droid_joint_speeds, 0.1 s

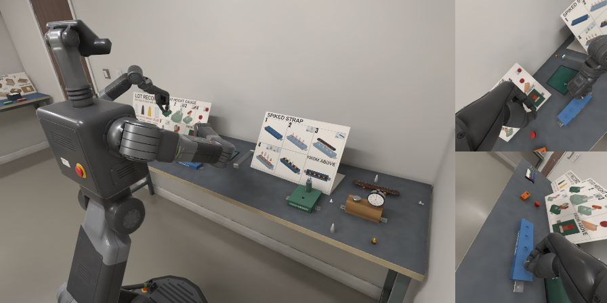R joints 60 8 -75 69 70 -52 -18, 498 97 49, 0 0 -100, 32 95 0, 0, tips 16 41 125, 16 57 126, 6 44 69, -10 41 62, -21 40 56. L joints 66 55 -44 112 66 -88 31, 481 249 307, 0 0 -100, -97 25 0, 0, tips 15 -42 124, 17 -53 126, 6 -44 69, -10 -40 61, -22 -40 56. Torso joints 392. Base. Camera -350 -795 699, 70 55 -45, 59 -81 -7

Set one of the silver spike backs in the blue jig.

[-0.02, -0.02, 0.01, -0.07, 0.05, 0.01, -0.12, 1.00, 0.000, 0.000, 0.000, 0.000, 0.000, 0.000, 0.000, 0.000, 0.000, 0.000, 0.000, 0.000, 0.000, 0.000, 0.000, 0.00, 0.00, 0.00, 0.00, 0.00, 0.00, 0.00, 1.00, 0.000, 0.000, 0.000, 0.000, 0.000, 0.000, 0.000, 0.000, 0.000, 0.000, 0.000, 0.000, 0.000, 0.000, 0.000, 0.000, 0.000, 0.000, 0.00]
